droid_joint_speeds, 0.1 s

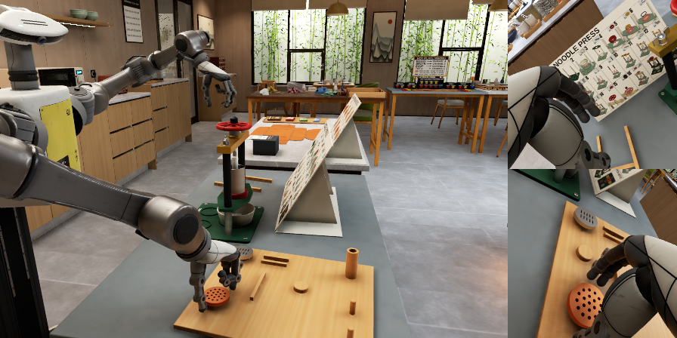R joints 76 98 -104 127 84 -18 -2, 513 -384 32, 2 1 -100, 70 72 2, 69, tips 12 8 134, 26 93 135, 7 93 135, -11 44 71. L joints 76 89 -46 106 -84 74 -160, 553 302 333, 0 0 -100, -94 34 0, 49, tips 13 -18 134, 25 -83 136, 7 -84 135, -11 -43 71. Torso joints 596. Base. Camera 508 -1041 492, 12 95 -29, 99 -13 -1

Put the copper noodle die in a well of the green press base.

[0.00, 0.00, 0.00, 0.00, 0.00, 0.00, 0.00, 0.38, 0.007, 0.019, 0.001, 0.000, -0.026, 0.000, 0.000, -0.026, 0.000, 0.000, 0.000, 0.000, 0.00, 0.00, 0.00, 0.00, 0.00, 0.00, 0.00, 0.53, 0.000, 0.000, 0.000, 0.000, 0.000, 0.000, 0.000, 0.000, 0.000, 0.000, 0.000, 0.000, 0.000, 0.000, 0.000, 0.00]
